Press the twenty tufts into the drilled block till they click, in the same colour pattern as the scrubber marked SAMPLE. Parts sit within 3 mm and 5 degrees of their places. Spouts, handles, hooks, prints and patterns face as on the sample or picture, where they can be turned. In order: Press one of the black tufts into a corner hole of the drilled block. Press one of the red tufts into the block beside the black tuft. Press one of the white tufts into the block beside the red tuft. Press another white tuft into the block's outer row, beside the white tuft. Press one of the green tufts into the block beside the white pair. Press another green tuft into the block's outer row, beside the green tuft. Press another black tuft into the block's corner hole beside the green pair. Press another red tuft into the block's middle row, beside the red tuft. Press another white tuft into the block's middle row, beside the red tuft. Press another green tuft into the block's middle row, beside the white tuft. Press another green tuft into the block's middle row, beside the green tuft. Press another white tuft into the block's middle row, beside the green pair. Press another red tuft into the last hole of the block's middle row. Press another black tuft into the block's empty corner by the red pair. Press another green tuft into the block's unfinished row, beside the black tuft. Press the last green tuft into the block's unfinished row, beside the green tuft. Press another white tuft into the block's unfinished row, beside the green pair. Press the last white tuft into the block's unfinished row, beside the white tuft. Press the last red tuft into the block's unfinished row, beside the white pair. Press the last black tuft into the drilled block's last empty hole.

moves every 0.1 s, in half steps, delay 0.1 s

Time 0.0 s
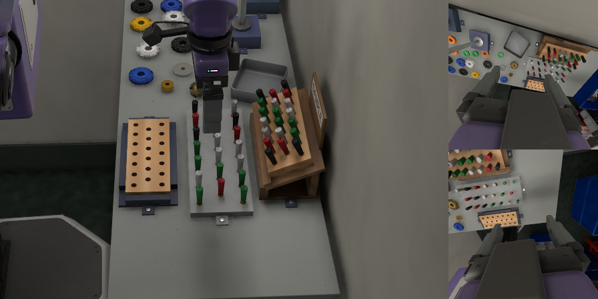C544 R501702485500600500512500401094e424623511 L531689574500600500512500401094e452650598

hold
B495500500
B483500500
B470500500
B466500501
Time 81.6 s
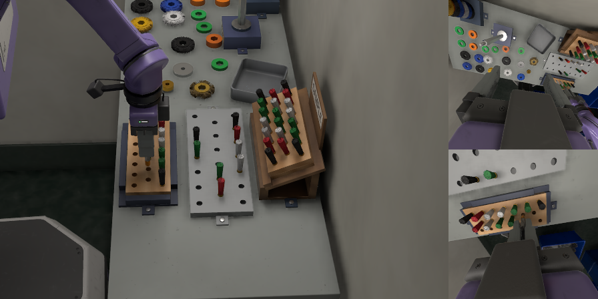C544 R471751510500600500506500400012e431626487 L515689603500600500513500401094e432639614

R501520498
R501532498
R502536500
R500528500
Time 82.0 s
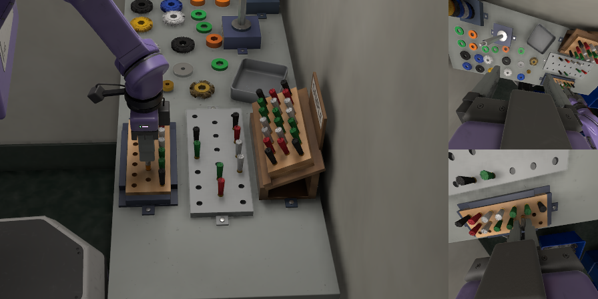C544 R471755510500600500506500400012e434628488 L515689603500600500513500401094e432639614

hold
hold
hold
hold
R500504498500500500510
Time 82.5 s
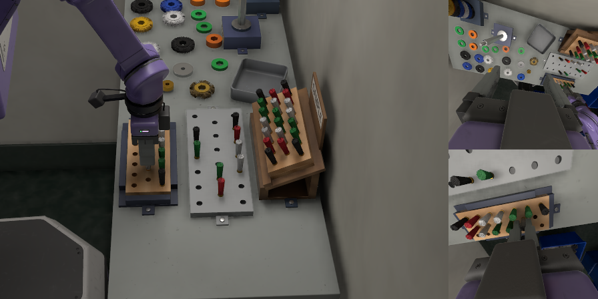C544 R471757510500600500506500400012e435629489 L515689603500600500513500401094e432639614

R500504498500500500506
hold
hold
R500486500
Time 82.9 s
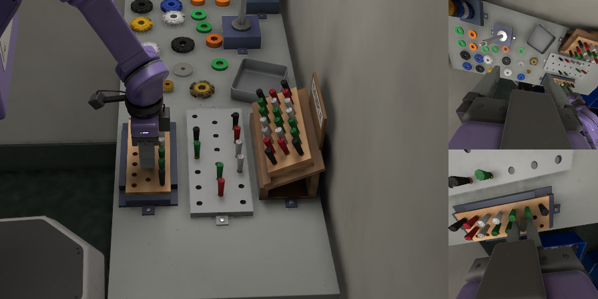C544 R471758510500600500506500400018e436629489 L515689603500600500513500401094e432639614

R500462500e474482477
R501454494e468478471
R500468482e477486471
R500496475e496498482
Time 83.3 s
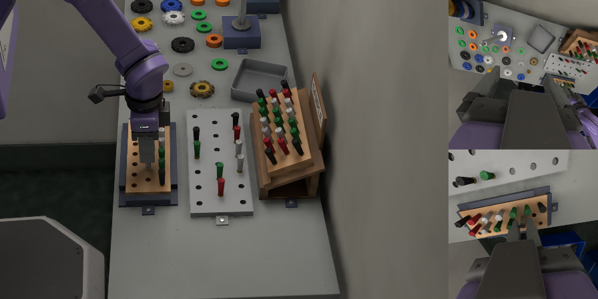C544 R471752509500600500506500400018e431626485 L515689603500600500513500401094e432639614

R502516481e511506495
R502526491e520512506
R501528498e521512511
R500526500e519512512
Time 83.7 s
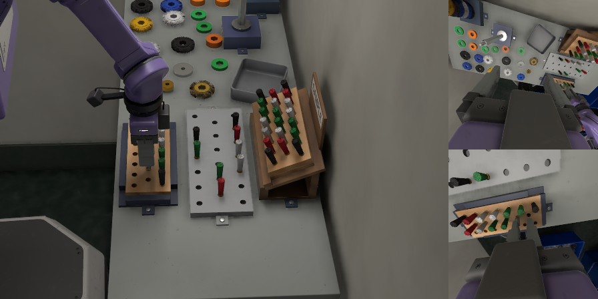C544 R472753506500600500507500400018e433627484 L515689603500600500513500401094e432639614

Re518512514
hold
hold
hold
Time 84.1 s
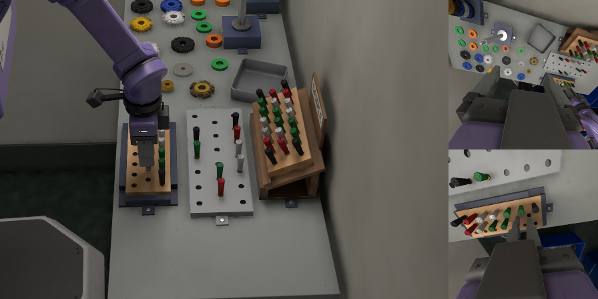C544 R472753506501600501507501400018e433627484 L514689603500600500513500401094e432639614

hold
R500508498
R505490497
R531480491
R560474486498500499509
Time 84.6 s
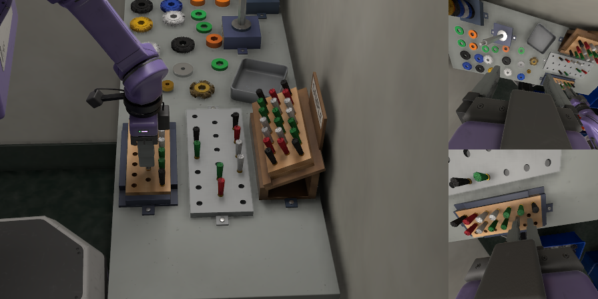C544 R472753506500600500507500400018e432627483 L515689603500600500513500401094e432639614

R589480477
R607494473
R616510468
R618522470e569556479
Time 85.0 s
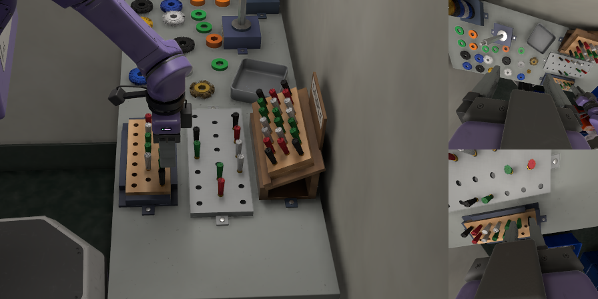C544 R487750502501600500507500400028e439632480 L515689603500600500513500401094e432639614

R609530472
R595536475
R562542483
R531542493
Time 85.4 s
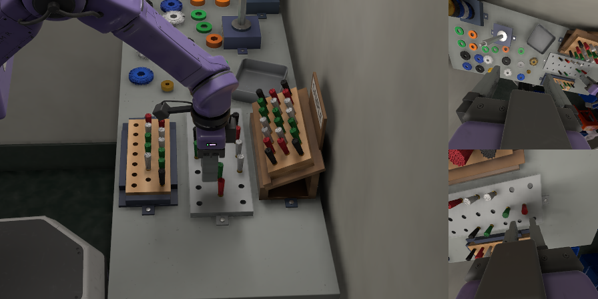C544 R505755497500600500507500400028e450642478 L515689603500600500513500401094e432639614

R508530500
hold
hold
R498500500500500500500
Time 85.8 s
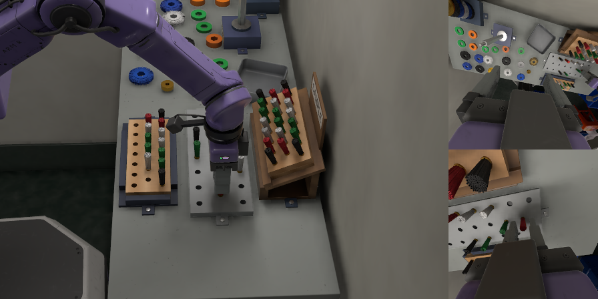C544 R507760497501600499506499400028e452644478 L515689603500600500513500401094e432639614

hold
hold
R500500500500500500473
hold
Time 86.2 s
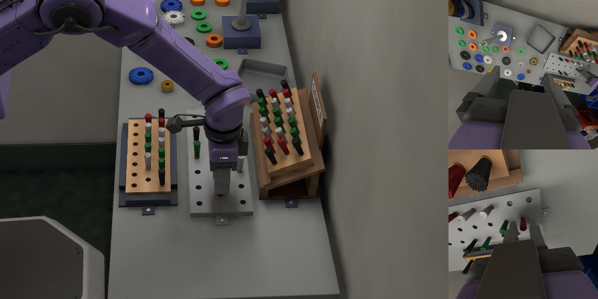C544 R507760497500600499506499400013e452644478 L515689603500600500513500401094e432639614

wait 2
R500498500
R500482500
R494462501
R470442505
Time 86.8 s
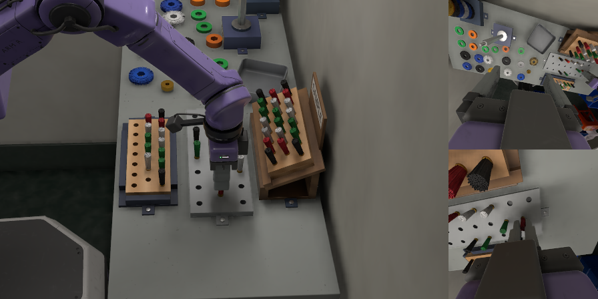C544 R507757497501600499506499400012e451643478 L515689603500600500513500401094e432639614

R439432510
R409428513
R391430516
R383442518e406436492
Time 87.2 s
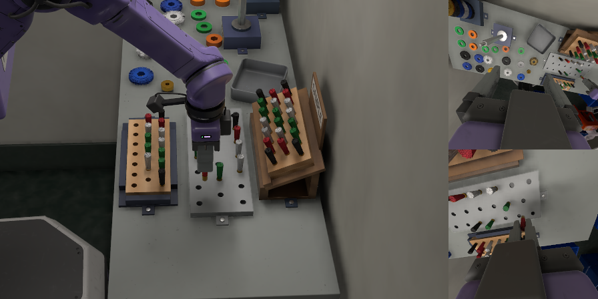C544 R495745499501600500506499400012e438631478 L515689603500600500513500401094e432639614

R383458518
R391486516
R405514514
R436550509
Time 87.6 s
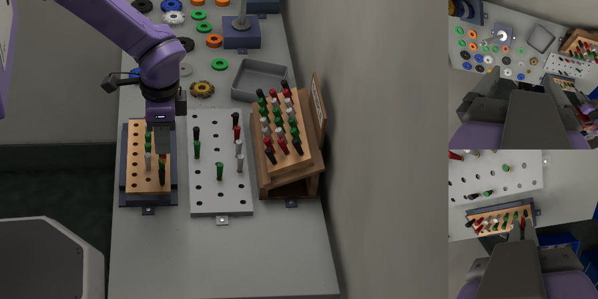C544 R476741502501600499507499400012e425624478 L515689603500600500513500401094e432639614

R468570505
R492560502
R500534500
hold
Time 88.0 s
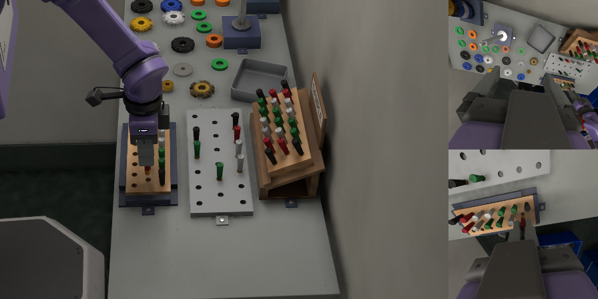C544 R472751503500600499506499400012e430626482 L515689603500600500513500401094e432639614

hold
hold
R500508500
R502518500
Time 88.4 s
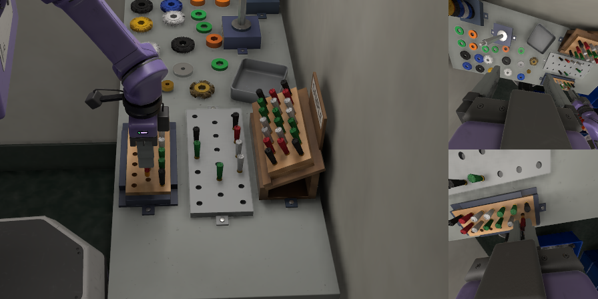C544 R472751503501600499506499400012e430626482 L515689603500600500513500401094e432639614

R502530500
R500536500
R500528500
hold
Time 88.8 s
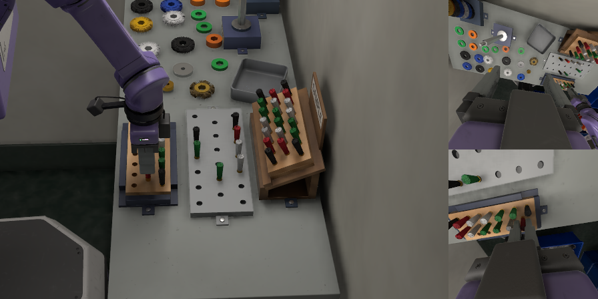C544 R472757503500600499507499400012e435629484 L515689603500600500513500401094e432639614

R500504500
hold
hold
R500502498500500500510
R500502498500500500506
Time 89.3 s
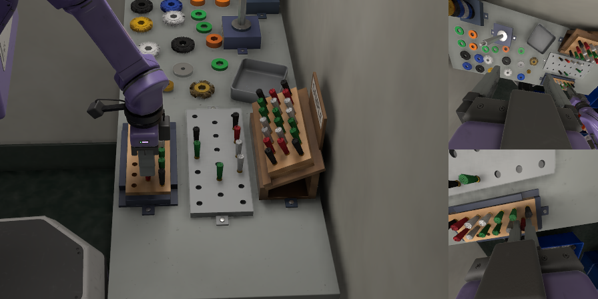C544 R472757503501600499507499400012e435629484 L515689603500600500513500401094e432639614

hold
hold
R500486500
R500464500
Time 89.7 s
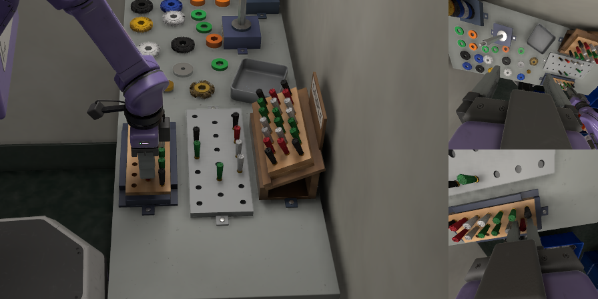C544 R472757502501600499506499400018e435629484 L515689603500600500513500401094e432639614

R501456494
R502470481
R500496475
R502516481
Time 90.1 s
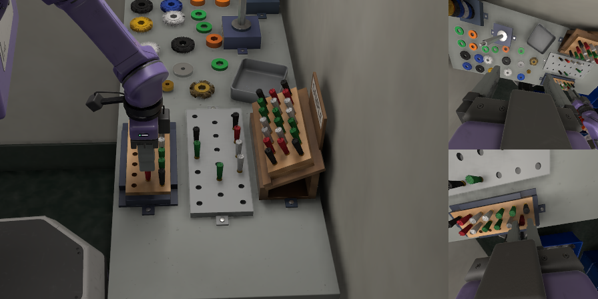C544 R472751501501600499507499400018e430626480 L515689603500600500513500401094e432639614

R500526492
R500528500
R498526500
hold
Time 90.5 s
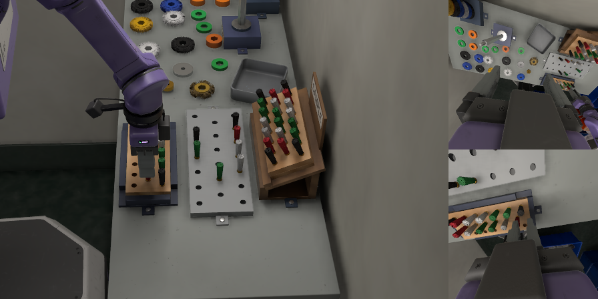C544 R472753499501600500507500400018e432627480 L515688603500600500513500401094e432639614

hold
hold
R504502499500500500500
hold
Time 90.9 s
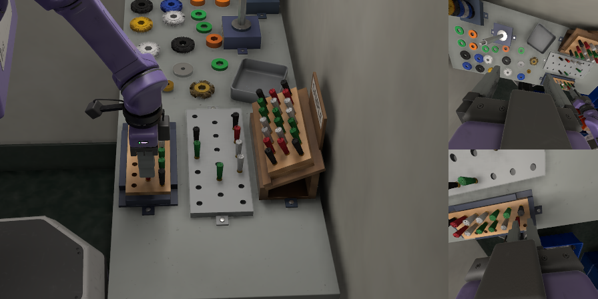C544 R472753499501600501506500400018e432627480 L514689603500600500513500401094e432639614

hold
hold
hold
R502496500498500500509
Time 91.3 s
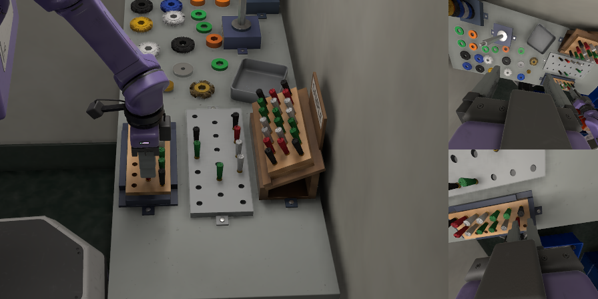C544 R473753499501600501507501400018e432627480 L515689603500600500513500401094e432639614

R505490505 L502502500
R524480525
R545474549
R567472575
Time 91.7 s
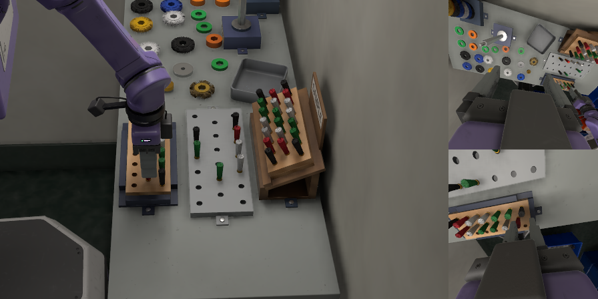C544 R475751501501600500507500400027e432627481 L515689603500600500513500401094e432639614

R580474588
R587476597
R589478598500500500500
R587482599
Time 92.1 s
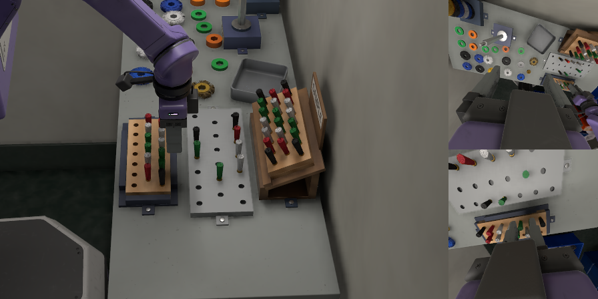C544 R488747516500600500507500400027e439631489 L515689603500600500513500401094e432639614

R587490599500500500500
R589504598
R589520596
R583542589
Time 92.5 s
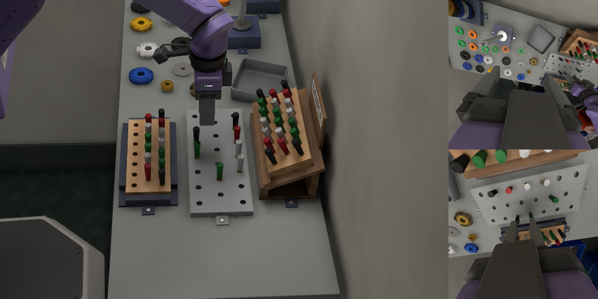C544 R503745533500600499506499400027e448641500 L515689603500600500513500401094e432639614

R570560578
R547572551
R522572524
R507552504
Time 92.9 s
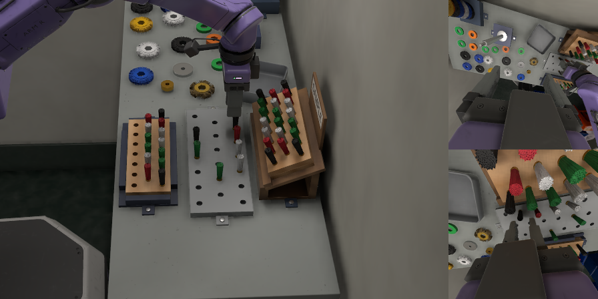C544 R514755545499600499507499400027e456655508 L515689603500600500513500401094e432639614

hold
R501506498
hold
hold
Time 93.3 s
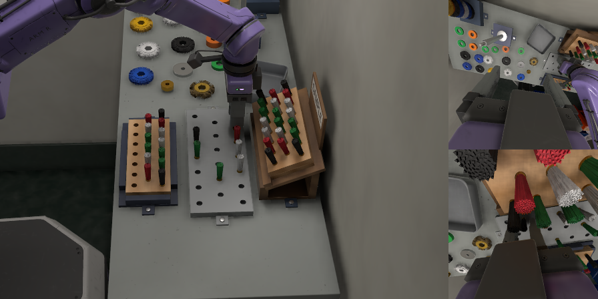C544 R515760545500600499507499400027e456657509 L515689603500600500513500401094e432639614

hold
hold
R500500498500500500473
hold
R500500500
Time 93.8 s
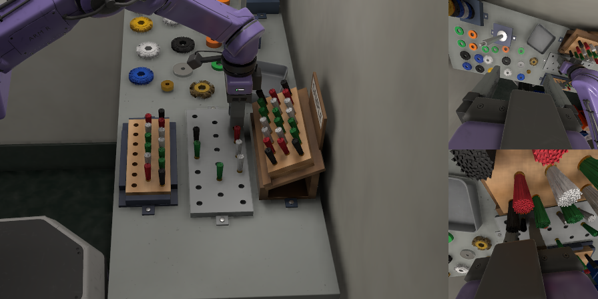C544 R515760545500600499507499400013e456657508 L515689603500600500513500401094e432639614

hold
R500492500
R500476500
R481458498
R450444497e467438483
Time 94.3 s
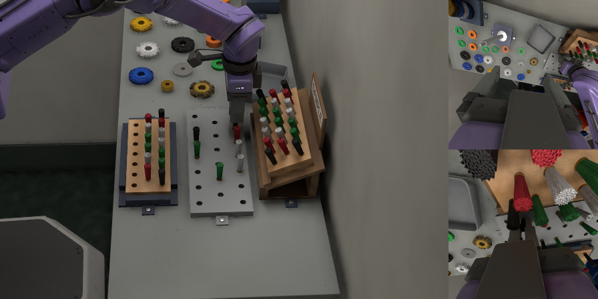C544 R515757545500600499507499400012e455655508 L515689603500600500513500401094e432639614

R411442497
R386442494
R369446494
R364450491
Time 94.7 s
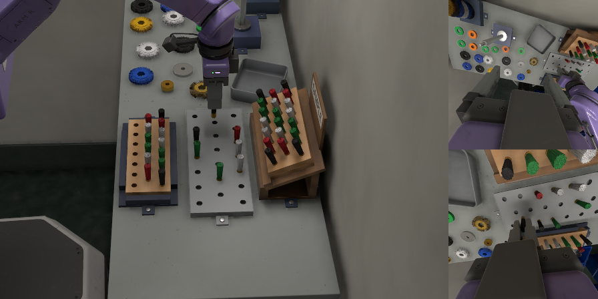C544 R498747544501600500506500400012e445640505 L515689603500600500513500401094e432639614

R362458492
R364468491
R371486492
R381510491
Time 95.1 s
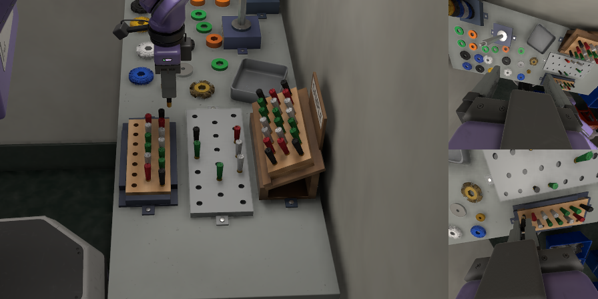C544 R475741543501600500507500400012e429628503 L515689603500600500513500401094e432639614

R408538493
R446564496
R479564499
R496544501
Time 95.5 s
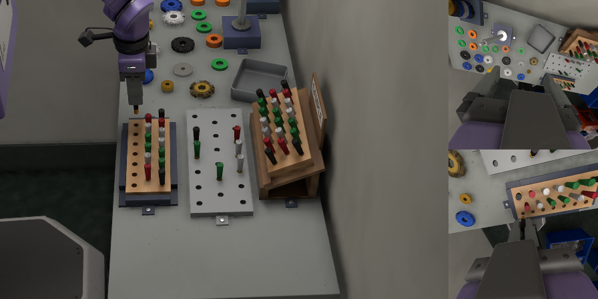C544 R463749542500600499507499400012e427628507 L515689603500600500513500401094e432639614

hold
hold
hold
hold
